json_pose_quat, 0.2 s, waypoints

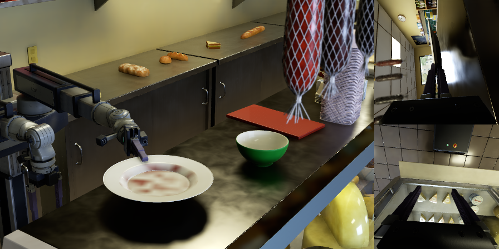R 491 -170 1094, 0 0 -100, 0 100 0, 80. L 792 -82 1309, 83 -55 -10, -8 5 -100, 3. Camera 1656 -1100 1916, -54 76 -36, 81 58 1
{"right": {"position": [0.491, -0.170, 1.094], "rotation": [0.001, 0.000, -1.000, 0.000], "gripper": 0.080}, "left": {"position": [0.792, -0.082, 1.309], "rotation": [0.317, -0.351, 0.653, -0.592], "gripper": 0.003}}

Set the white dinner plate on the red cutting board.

{"right": {"position": [0.489, -0.170, 1.094]}, "left": {"position": [0.791, -0.082, 1.300], "rotation": [0.310, -0.356, 0.664, -0.579], "gripper": 0.022}}
